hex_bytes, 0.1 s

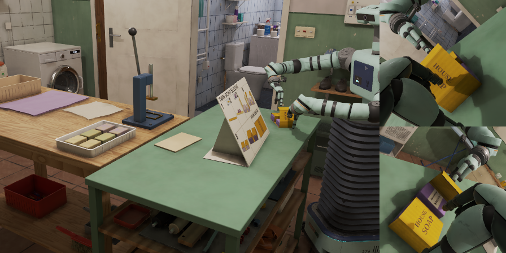R 503 559 1956, 2 98 -17, 10 -17 -98, 53, tips 13 -6 105, 13 82 106, 5 38 58. L 522 589 1751, -4 94 34, 9 34 -94, 53, tips 13 6 105, 13 -82 106, 5 -36 62. Base. Camera 1504, 1 34 94, 100 -3 0

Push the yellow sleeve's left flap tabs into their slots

8057217647498117FB4F48008008008008157F58008008007F97617CE8008008005A0800800800800800800800800800800800800
